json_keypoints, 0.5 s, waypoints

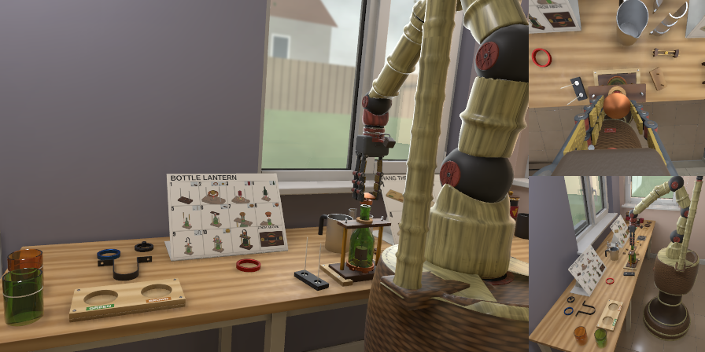R 435 -35 266, 0 0 -100, 4 -100 0, 51. Base. Camera -522 642 486, 93 -33 -16, -32 -94 6
{"arm": {"points": [434.6, -35.2, 385.5, 433.6, 0.3, 265.6, 436.2, -70.6, 265.5]}, "base": [0.0, 0.0, 0.000]}

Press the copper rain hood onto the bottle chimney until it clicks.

{"arm": {"points": [433.7, -35.5, 375.6, 432.9, -5.0, 255.6, 435.1, -66.0, 255.6]}, "base": [0.0, -0.1, 0.000]}
